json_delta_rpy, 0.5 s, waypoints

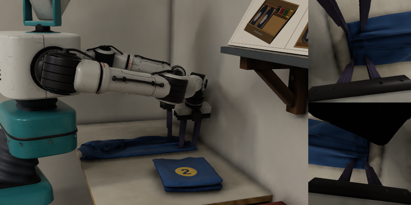R 604 -1 27, 6 25 -97, 98 -21 1, 41. L 628 119 23, 0 0 -100, -98 21 0, 42. Base. Camera -223 -1137 489, 50 84 -21, 86 -51 2

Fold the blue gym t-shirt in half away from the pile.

{"right": {"position": {"x": 0.0, "y": 0.0, "z": -4.0}, "rotation": {"roll": -0.4, "pitch": 0.0, "yaw": -0.1}}, "left": {"position": {"x": 0.0, "y": 0.0, "z": -4.0}, "rotation": {"roll": 0.1, "pitch": -0.3, "yaw": 0.3}}, "base": {"forward": -0.1, "left": 0.0, "turn_left": 0.0}}
